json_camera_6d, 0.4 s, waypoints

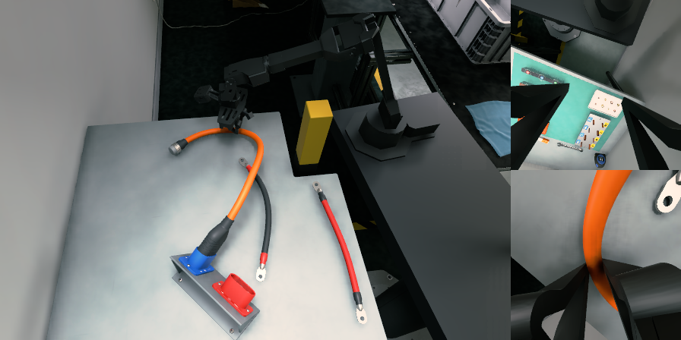R -59 -127 1047, 2 58 82, -29 78 -55, 17. L 418 517 313, -2 56 83, 28 80 -53, 66. Camera 835, 2 -55 -84
{"right": {"position": [-0.059, -0.127, 1.047], "rotation": [0.956, 0.230, -0.182, -0.293, 0.785, -0.546], "gripper": 0.017}, "left": {"position": [0.418, 0.517, 0.313], "rotation": [0.961, -0.219, 0.171, 0.277, 0.801, -0.530], "gripper": 0.066}}

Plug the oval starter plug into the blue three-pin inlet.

{"right": {"position": [-0.060, -0.125, 1.049], "rotation": [0.957, 0.225, -0.185, -0.290, 0.785, -0.547], "gripper": 0.012}, "left": {"position": [0.418, 0.517, 0.313], "rotation": [0.961, -0.219, 0.172, 0.277, 0.801, -0.530], "gripper": 0.066}}
